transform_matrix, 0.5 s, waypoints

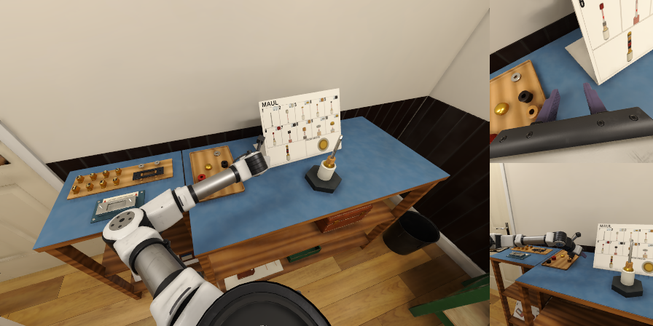R 827 112 83, 75 13 -65, 18 -98 0, 46. Base. Head 13 44. Camera 250 19 632, 70 16 -69, 23 -97 0
matrix: 0.639 0.178 0.748 0.827 0.119 -0.984 0.133 0.112 0.760 0.003 -0.650 0.083; gripper: 0.046
base: 0.000 0.000 0.000
head: 0.230 0.767

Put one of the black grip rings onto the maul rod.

matrix: 0.582 0.395 0.711 0.835 0.254 -0.919 0.302 0.252 0.772 0.004 -0.635 0.054
head: 0.229 0.767
